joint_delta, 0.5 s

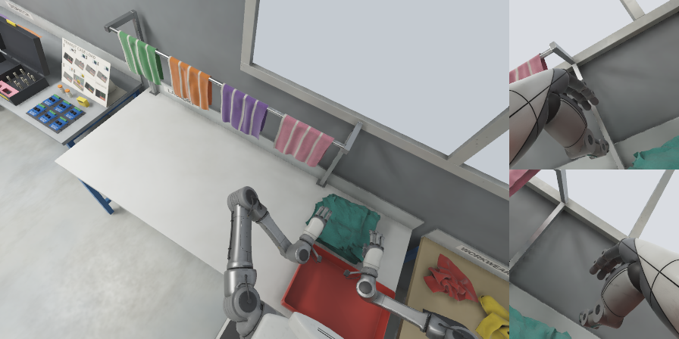R joints 72 60 -102 124 -35 -79 121, 652 -122 276, 83 15 -53, 52 9 85, 62, tips 12 12 134, 25 90 136, 7 89 135, -12 90 132. L joints 81 51 -111 127 -26 -96 130, 633 93 274, 83 -13 -54, -55 -7 -83, 60, tips 12 -13 134, 25 -89 136, 6 -89 136, -12 -90 131. Torso joints 730. Base. Camera -33 232 1461, 50 20 -84, 51 -85 11

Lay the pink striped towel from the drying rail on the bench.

R481458509507480410498501t500500500i500501500m500500500r500500500 L503531469476415529507501t500501500i500501500m500499500r500500500 B500500500
